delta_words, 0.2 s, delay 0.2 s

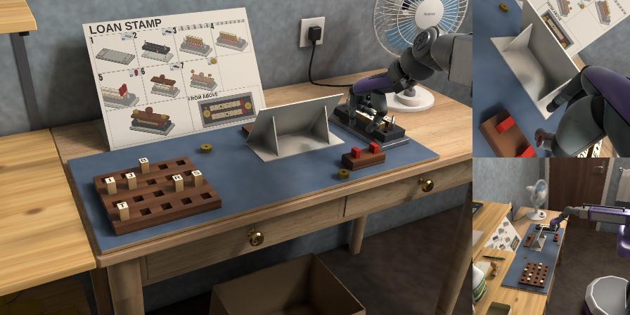R 280 470 970, -1 100 8, -74 -6 67, 11, tips 15 27 122, 16 69 123, 6 36 87, -9 32 78, -18 32 71. Base. Camera 566, 1 50 87, 100 -1 0

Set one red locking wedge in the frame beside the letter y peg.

R left 12 down 7 near 30 tipnear 4 cw 17 open 1t500500500i500501500m500499499r500500499l500499499 B500500500
